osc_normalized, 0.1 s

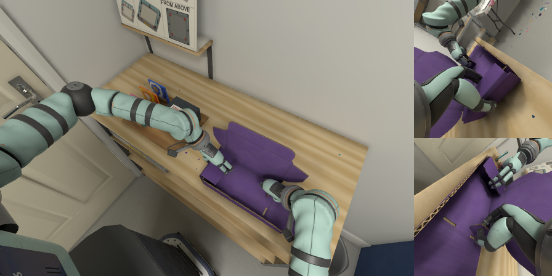R 530 -126 25, 25 -2 -97, 9 100 0, 0, tips 15 32 90, 16 43 92, 6 37 53. L 478 55 42, 12 -2 -99, -16 99 -4, 53, tips 13 -13 105, 18 -77 105, 3 -80 105. Base. Camera 281 -133 646, 36 40 -84, 68 -73 -6

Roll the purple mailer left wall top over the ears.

[0.000, 0.000, 0.000, 0.000, 0.000, 0.000, 1.00, 0.000, 0.000, 0.000, 0.000, 0.000, 0.000, 0.000, 0.000, 0.000, 0.001, 0.003, -0.016, 0.112, 0.011, -0.003, 0.76, 0.012, -0.076, -0.032, 0.000, 0.060, -0.011, 0.000, 0.031, -0.005, 0.000, 0.000, 0.000]
